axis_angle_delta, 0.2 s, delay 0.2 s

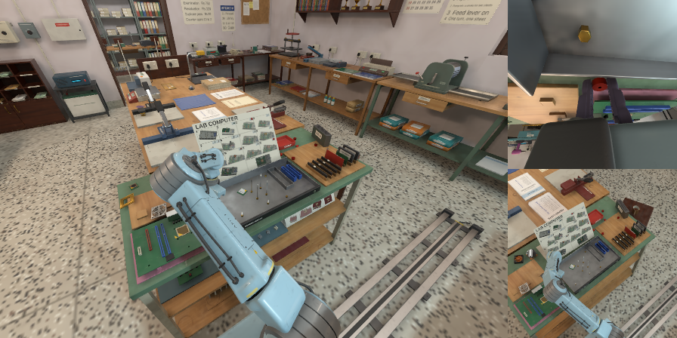R 636 -12 20, -9 23 -97, -94 -34 0, 19. Base. Camera 14 139 667, 67 -41 -62, -52 -85 0

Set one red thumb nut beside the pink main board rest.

position: 0.0 0.0 -0.8; gripper: 0.0
